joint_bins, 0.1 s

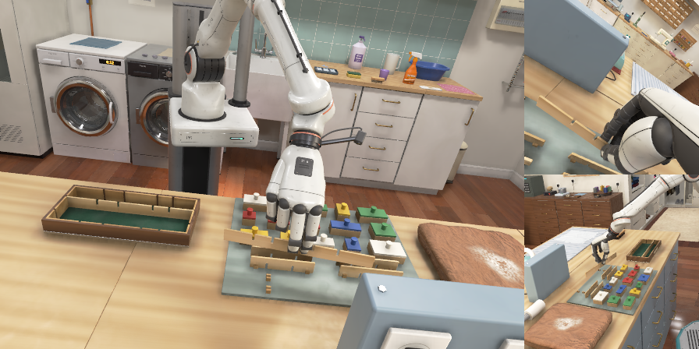R joints -16 34 91 -55 35 64, 766 133 104, 2 1 -100, 93 -37 2, 0, tips 21 57 176, 33 77 178, 9 76 177, -14 59 81, -31 59 73. Torso joints 589. Base. Camera 1316 -141 579, -84 26 -48, 23 96 12

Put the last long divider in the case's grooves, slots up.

127 128 128 122 139 139 0 128 128 128 128 128 128 128 128 128 128 128 128 128 128 128 128 128 128 128
